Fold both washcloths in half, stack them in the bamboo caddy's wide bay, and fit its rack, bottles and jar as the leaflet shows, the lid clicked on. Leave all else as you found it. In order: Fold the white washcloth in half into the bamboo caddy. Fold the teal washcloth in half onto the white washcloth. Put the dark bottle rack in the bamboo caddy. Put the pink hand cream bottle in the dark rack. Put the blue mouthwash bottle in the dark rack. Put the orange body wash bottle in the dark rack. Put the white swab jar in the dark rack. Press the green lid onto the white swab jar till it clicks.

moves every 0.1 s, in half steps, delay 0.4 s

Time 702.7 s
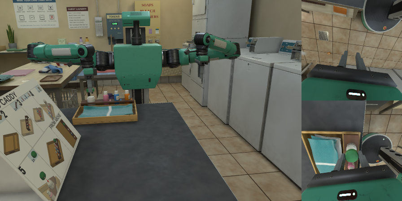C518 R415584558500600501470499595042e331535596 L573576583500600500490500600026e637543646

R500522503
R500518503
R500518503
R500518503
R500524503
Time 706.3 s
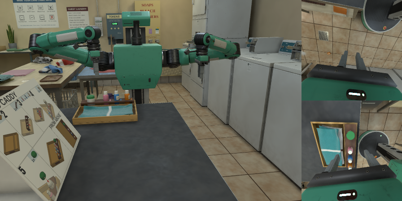C518 R425562560500600501470499595079e339522591 L573576583500600500490500600026e637543646

hold
hold
hold
hold
hold
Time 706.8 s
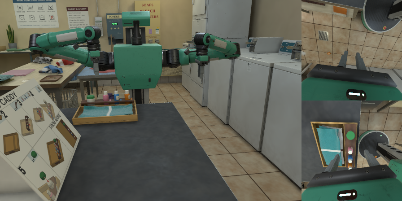C518 R425562560500600501470499595079e339522591 L573576583500600500490500600026e637543646

done
